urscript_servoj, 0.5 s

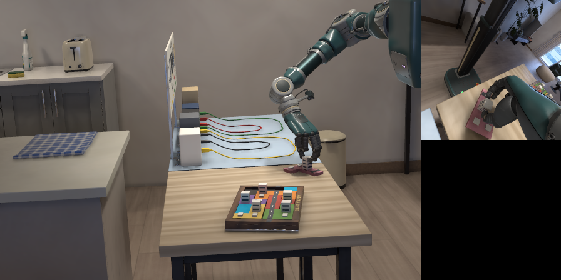R joints 53 81 -88 106 114 -66 -111, 295 -304 51, 0 -1 -100, -52 85 0, 33, tips 15 22 124, 24 70 125, 7 71 125, -10 41 66, -21 39 59. Torso joints 813. Base. Camera 599 1691 604, 0 -97 -24, -100 2 -5
servoj([0.9229, 1.4164, -1.5395, 1.8542, 1.9822, -1.1565, -1.9344])
rq_move(167)
set_thumb([0.015, 0.022, 0.124])
set_index([0.024, 0.070, 0.125])
set_middle([0.007, 0.071, 0.125])
set_ring([-0.010, 0.041, 0.066])
set_little([-0.021, 0.039, 0.059])
set_torso([0.813])
set_base([0.000, 0.000, 0.0000])

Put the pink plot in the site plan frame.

servoj([0.9095, 1.4075, -1.5445, 1.8444, 1.9750, -1.1360, -1.9453])
rq_move(242)
set_thumb([0.015, 0.031, 0.125])
set_index([0.024, 0.060, 0.126])
set_middle([0.007, 0.060, 0.125])
set_little([-0.021, 0.039, 0.058])
